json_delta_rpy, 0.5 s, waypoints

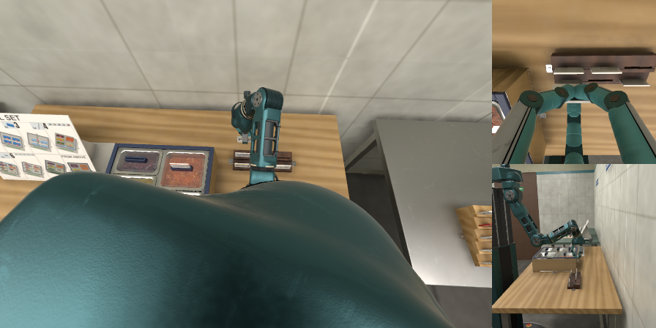R 444 233 167, -1 -1 -100, -6 -100 1, 1, tips 0 -7 152, 7 4 152, -11 6 152. Base. Camera 82 29 846, 35 20 -91, 49 -87 0

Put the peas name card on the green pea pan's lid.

{"arm": {"position": {"x": -42.9, "y": 55.6, "z": 22.4}, "rotation": {"roll": 0.1, "pitch": 0.5, "yaw": 0.0}, "grip": 0.00, "thumb": {"thumb_x": 0.0, "thumb_y": 8.7, "thumb_z": -4.5}, "index": {"index_x": -10.3, "index_y": -5.6, "index_z": -6.2}, "middle": {"middle_x": 10.8, "middle_y": -6.3, "middle_z": -5.7}}, "base": {"forward": 0.1, "left": 0.0, "turn_left": 0.0}}
